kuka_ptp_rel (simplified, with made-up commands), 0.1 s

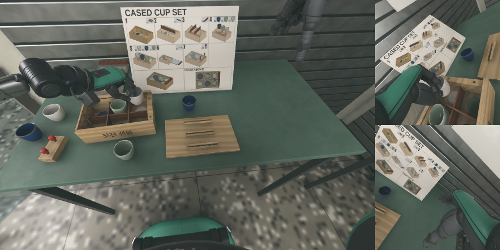R joints 1 118 26 121 96 -61 46, 477 -273 1091, 0 0 -100, 100 0 0, 96, tips 15 -12 123, 21 106 124, 4 106 125, -13 107 122, -28 104 102. L joints 91 66 -94 115 68 -29 18, 538 137 901, 21 -18 -96, -73 63 -28, 0, tips 15 -41 124, 23 -55 125, 5 -54 125, -10 -41 58, -20 -38 54. Torso joints 218. Base. Camera 146 -9 1258, 58 -8 -81, -10 -99 2

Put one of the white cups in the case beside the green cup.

L: PTP_REL {A1 -0.65, A2 -0.53, A3 -0.23, A4 -0.55, A5 -0.52, A6 0.10, A7 0.16}
